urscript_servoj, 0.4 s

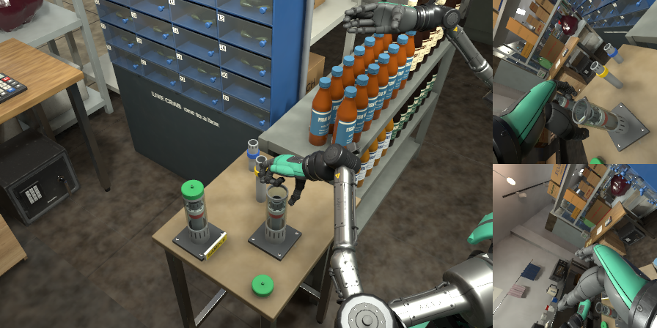R joints 78 37 -31 97 -86 44 -98, 576 -45 534, -8 99 12, 99 9 -6, 96, tips 15 -12 123, 21 106 124, 4 106 125, -13 107 122, -28 104 102. L joints 76 64 -56 119 41 -82 45, 567 273 208, 20 23 -95, -98 1 -20, 74, tips 15 -2 124, 24 -91 125, 7 -91 125, -10 -40 66, -22 -40 59. Torso joints 205. Camera 102 839 996, 51 -51 -69, -71 -70 -2
servoj([1.3629, 0.6467, -0.5351, 1.6899, -1.5062, 0.7686, -1.7119]) # right
rq_move(0) # right
set_thumb([0.015, -0.012, 0.123]) # right
set_index([0.021, 0.106, 0.124]) # right
set_middle([0.004, 0.106, 0.125]) # right
set_ring([-0.013, 0.107, 0.122]) # right
set_little([-0.028, 0.104, 0.102]) # right
servoj([1.3196, 1.1093, -0.9837, 2.0707, 0.7202, -1.4276, 0.7826]) # left
rq_move(58) # left
set_thumb([0.015, -0.002, 0.124]) # left
set_index([0.024, -0.091, 0.125]) # left
set_middle([0.007, -0.091, 0.125]) # left
set_ring([-0.010, -0.040, 0.066]) # left
set_little([-0.022, -0.040, 0.059]) # left
set_torso([0.205])

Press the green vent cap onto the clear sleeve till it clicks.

servoj([1.3619, 0.6470, -0.5341, 1.6887, -1.5044, 0.7690, -1.7142]) # right
servoj([1.2555, 1.3956, -0.9110, 2.1432, 0.9103, -1.2950, 0.6347]) # left
rq_move(56) # left
set_thumb([0.015, -0.001, 0.124]) # left
set_middle([0.007, -0.092, 0.125]) # left
set_little([-0.021, -0.039, 0.058]) # left
